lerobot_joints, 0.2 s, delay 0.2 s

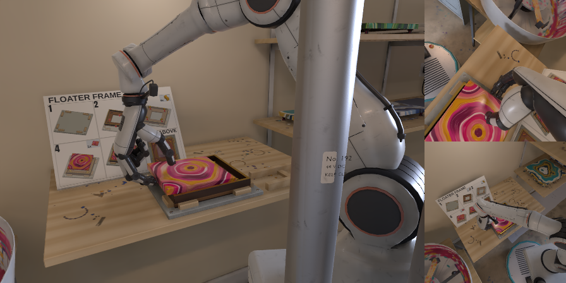R joints -49 26 86 -22 81 -88, 442 393 918, 23 -54 -81, -32 74 -59, 52, tips 21 30 177, 34 103 178, 9 103 178, -14 57 94, -30 56 84. Torso joints 431. Base. Camera -340 278 1240, 95 -4 -30, -5 -100 -2
{"j1.pos": -48.8, "j2.pos": 25.5, "j3.pos": 86.1, "j4.pos": -21.9, "j5.pos": 80.5, "j6.pos": -87.7, "grip.pos": 38, "thumb_x.pos": 21.2, "thumb_y.pos": 29.7, "thumb_z.pos": 176.6, "index_x.pos": 33.5, "index_y.pos": 103.1, "index_z.pos": 177.9, "middle_x.pos": 9.0, "middle_y.pos": 103.5, "middle_z.pos": 177.9, "ring_x.pos": -13.8, "ring_y.pos": 56.6, "ring_z.pos": 93.9, "little_x.pos": -30.1, "little_y.pos": 55.6, "little_z.pos": 84.3, "t1.pos": 430.9, "forward.pos": 0.0, "left.pos": 0.0, "turn_left.pos": 0.0}

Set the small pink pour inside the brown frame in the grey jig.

{"j1.pos": -48.6, "j2.pos": 25.1, "j3.pos": 85.5, "j4.pos": -22.3, "j5.pos": 81.9, "j6.pos": -88.4, "grip.pos": 38, "thumb_x.pos": 21.5, "thumb_y.pos": 29.7, "thumb_z.pos": 176.2, "index_x.pos": 33.4, "index_y.pos": 103.2, "index_z.pos": 177.9, "middle_x.pos": 9.0, "middle_y.pos": 102.9, "middle_z.pos": 177.7, "ring_x.pos": -13.8, "ring_y.pos": 56.7, "ring_z.pos": 94.0, "little_x.pos": -30.0, "little_y.pos": 55.6, "little_z.pos": 83.7, "t1.pos": 430.9, "forward.pos": 0.0, "left.pos": 0.1, "turn_left.pos": 0.0}
